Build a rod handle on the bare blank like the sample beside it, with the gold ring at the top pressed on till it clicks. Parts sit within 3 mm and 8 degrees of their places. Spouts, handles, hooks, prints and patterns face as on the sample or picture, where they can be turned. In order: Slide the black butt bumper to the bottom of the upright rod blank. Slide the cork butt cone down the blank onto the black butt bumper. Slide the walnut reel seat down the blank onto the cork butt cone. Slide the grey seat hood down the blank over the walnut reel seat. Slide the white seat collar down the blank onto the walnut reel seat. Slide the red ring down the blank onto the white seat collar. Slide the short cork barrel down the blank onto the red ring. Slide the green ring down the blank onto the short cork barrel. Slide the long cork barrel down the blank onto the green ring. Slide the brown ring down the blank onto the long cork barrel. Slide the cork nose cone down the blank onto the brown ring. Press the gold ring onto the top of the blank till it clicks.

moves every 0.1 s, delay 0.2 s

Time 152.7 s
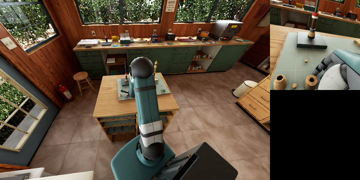C545 R478672406455588515532500595024t515520624i515574625m506543574e505549330

Rt500504500i500496500
Ri500496500
Rt500504500i500496500
Rt500504500i500496500
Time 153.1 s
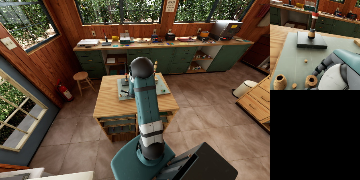C545 R478672406455588515532500595016t515525624i515569625m506543574e505549330

Rt500504500i500496500
Rt500499500i499500500
Rt500504499i501495499m500500499
Rt500509497i501491497m500500497
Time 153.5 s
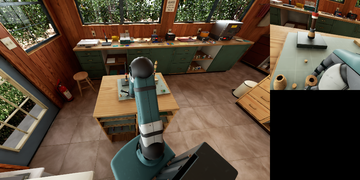C545 R478672406455588515532500595012t516528625i515566626m506543574e505549330

Rt501513496i502488496
Rm500500497
Ri502489497m500500497
Rm500500497
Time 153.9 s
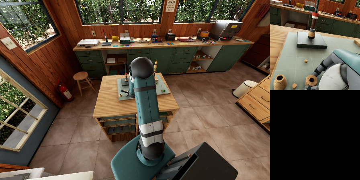C545 R478672406455588515532500595010t516530624i516565625m506544572e505549330

Rm500500497
hold
R500499500i501488497m500500497
R500493500
R500485502m500500497
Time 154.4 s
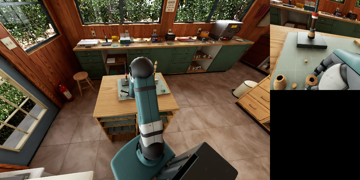C545 R478672406455588515532500595009t516530624i516565625m506544568e505549330

R500475510
R501466519500501500500
R502460527500502500500t501511497m500501498
R503456532500502500500
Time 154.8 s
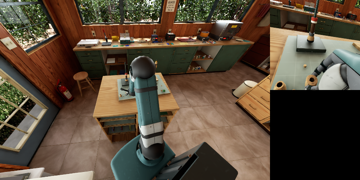C545 R478666408455588515532500595009t516530624i516565625m506544564e506546326

R504456533500502500500
R505456534501503500500
R506457534
R507457535500502500500
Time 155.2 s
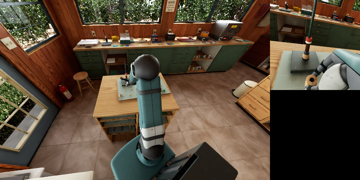C545 R479647420455588516535500594010t516530624i516565625m506545563e509542321

R507457535500503500500
R506457535
R505457535501502500500
R502458535
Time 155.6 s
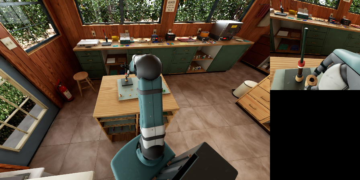C545 R481628436456588518538500592010t516530624i516565625m506545563e510543322

R497460534
R492463530
R491472521500499500500
R492483512
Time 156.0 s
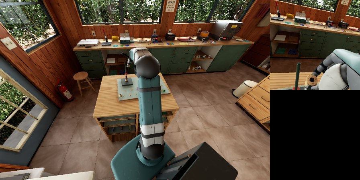C545 R482610451456588519540500592010t516530624i516565625m506545563e510547328

R495492506
hold
hold
hold
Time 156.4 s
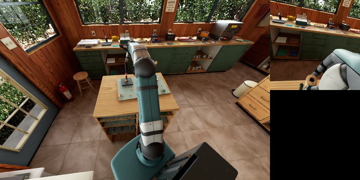C545 R479601457456588518539500592010t516530624i516565625m506545563e508551333

R493502502501499500500
R488504505500498500500
R489505505
R492505503500499500500
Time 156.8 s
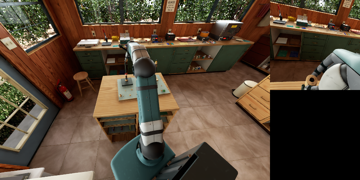C545 R477602458456588518538500593010t516530624i516565625m506545563e508551333

R496506501
R499508500
R500510500
R500509500
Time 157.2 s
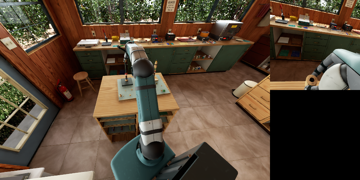C545 R474605459456588517536500593010t516530624i516565625m506545563e507553335

hold
hold
hold
R500507500t501517495i503482494
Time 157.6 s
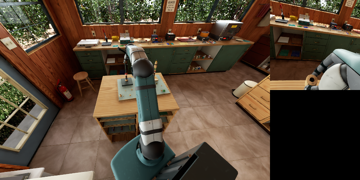C545 R474607459456588518537500593010t516530624i516565625m506545563e506553336

R500515500t501521493i503479492
R500525500i503478492
R499533500t501521493
R500537500
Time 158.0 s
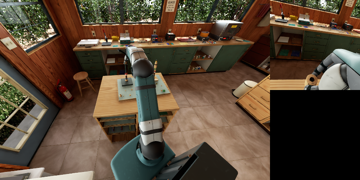C545 R474611459455588518537500593009t516530624i515564625m506545563e506554336

R500538500
R500538500
R500539500
R500536500
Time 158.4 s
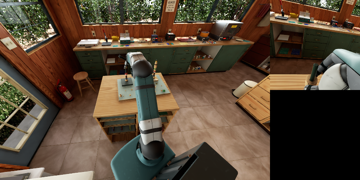C545 R474625459455588518537500593009t516530624i515564625m506545563e506556338

R500531500
R500523499
R500516500
R500509500
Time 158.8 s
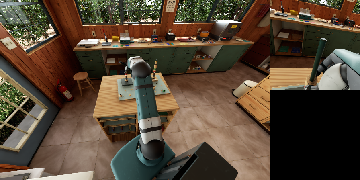C545 R474638459455588518537500593009t516530624i515564625m506545563e505559342

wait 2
R500502500t500516495i503483495
R500501500t500505499i501494499
Rt500499500i500501500
Rt500497500i500503500
Rt500495500i500505500
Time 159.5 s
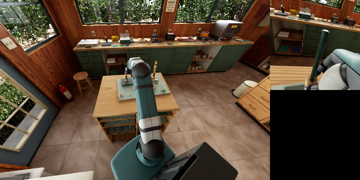C545 R474640459456588518537500593010t516530624i515565625m506545563e505560343

Rt499492500i500507500m500499505
Ri500505500m500498507
Rm500499509
R501499500m500500506
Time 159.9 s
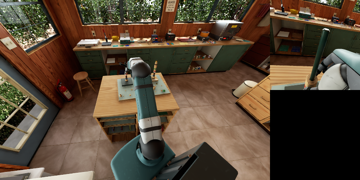C545 R474640459456588517537500593018t516525624i515570625m506544564e505561342

R506499497500501500500m500501504
R514499493500502500500t500499500i500501500
R528499488500504500500m500500502
R539500483500506500500
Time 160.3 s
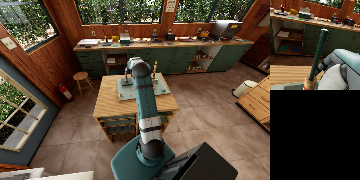C545 R475640459456588518537500593023t515521624i515573625m506543573e506560342

R546502479500507500500
R548504478500508500500
R549506478500508500500
R550508478500508500500
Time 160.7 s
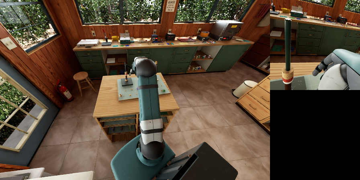C545 R490640452457588522544500590024t515520624i515574625m506543574e511553336

R550508477500509500500
R549508477500509500500
R549509477500509500500
R550509477499510500500
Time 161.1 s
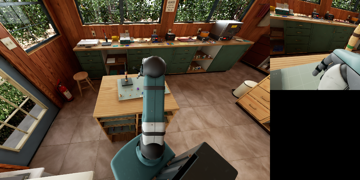C545 R511643442460587527556500583024t515520624i515574625m506543574e518548330

R550509478500510500500
R550510478500510500500
R549510477500510500500
R550510477500510500500
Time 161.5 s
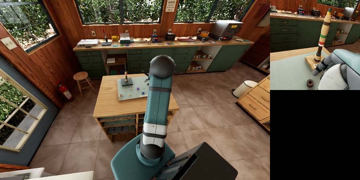C545 R532647433463587533567500574024t515520624i515574625m506543574e525545326

R550511477500510500500
R550512477500511500500
R550512478500511500500
R549513478500510500500
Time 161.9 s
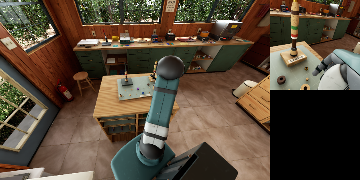C545 R554651423469587539578500563024t515520624i515574625m506543574e531545323

R547514480500510500500
R542515483500509500500
R530513490500506499500
R517511496
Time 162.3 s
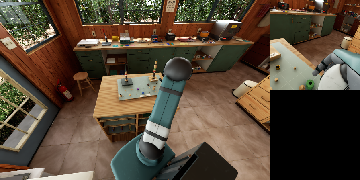C545 R574657414475586543587500550024t515520624i515574625m506543574e539546323

R508506499
hold
hold
hold
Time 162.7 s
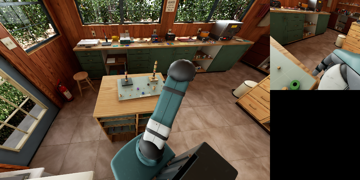C545 R583662412478587545589500545024t515520624i515574625m506543574e543549325

R498503504
R495506508500499501500
R492510516500497500500
R489514521500496500500
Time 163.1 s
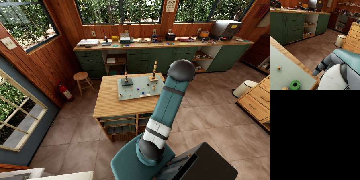C545 R582663413477587545589500546024t515520624i515574625m506543574e543550326

R491517518500497500500
R494518511500498500500
R497515505
R499511501
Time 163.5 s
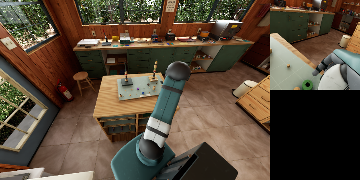C545 R579669420475587543587500550024t515520624i515574625m506543574e544555332

hold
hold
Rt500504500i500496500
hold
R500501500i500496500
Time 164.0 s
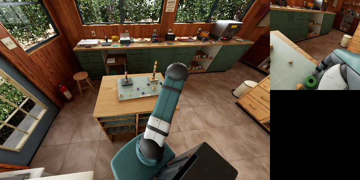C545 R578673421475587543587500550024t516520624i515574625m506543574e545558335

Rt499503500i500496500
Rt499503500i500496500
Rt499503500i500495500
Rt500504500i500495500
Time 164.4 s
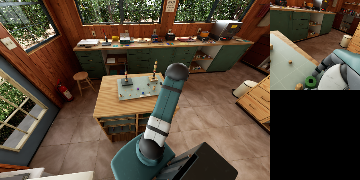C545 R578673421475587543587500550018t516523624i515571625m506543574e545558335

Ri500495500
Rt499504500i500494500
Rt499504500i500493499
Ri500492499
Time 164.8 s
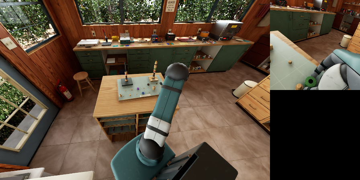C545 R578672421475587543587500550013t516527624i515567626m506543574e545558335

Rt500502500i500495499
Rt500507498i501491497m500500498
Rt501512497i502486496m500500497
Rt501513496i502486495m500500497
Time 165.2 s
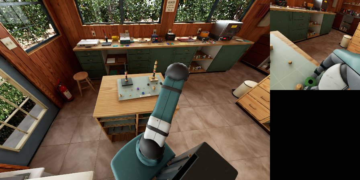C545 R578672421475587544587500550011t515528625i515564626m506543574e545558335

Rm500500497
Rm500500497
Ri502486496m500500497
hold
R500500500m500500497
R500495500
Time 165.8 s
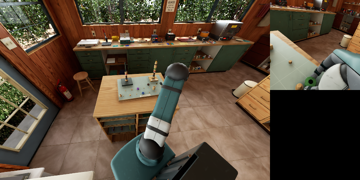C545 R578673421475587543587500550010t515528624i515563625m507543569e545558335

R498488501t501511498i502488497m500500497
R490480504500498500500t500507498i501492498m500500497
R480475507500496500500t500506499i501494499m500501498
R469472511500494500500
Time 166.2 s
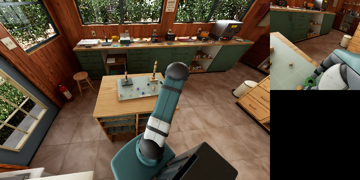C545 R577669421475587543586500550010t515528624i515563626m507544566e544556333

R462470514500493500500
R459470516500492500500i501493498m500500501
R458471517500491500500t500508498i501492497
R456472517500491500500t500510498i501490497m500500499
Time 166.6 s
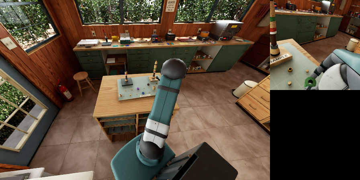C545 R564657426471587541581500558011t515528624i515564626m507544564e537550329

R456472517500492500500t501511497i502489497
R456472517500492500500t501512497i502488497
R455473517500492500500t501514496i502487496m500501499
R455473517500492500500i502486496
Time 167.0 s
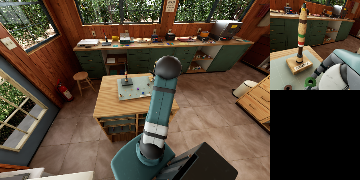C545 R546644433466587537573500568011t515528624i515563626m507544563e529546326

R455473516500492500500t502514496
R455473516500492500500
R455473517500492500500
R456474517500492500500
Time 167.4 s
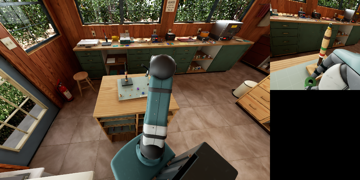C545 R527633440462587532564500577011t515529624i515563626m507545563e523544324

R456474516500493501500
R456473516500493501500
R456473516501493500500
R456473516501493500500
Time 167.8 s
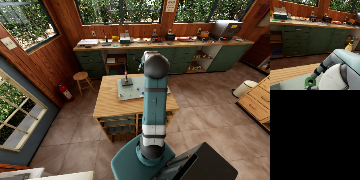C545 R508621447458587527555500584011t515529624i515563626m507545563e518544325

R456473516500493500500
R458474515500494500500
R462476514500495501500
R473482510500496500500
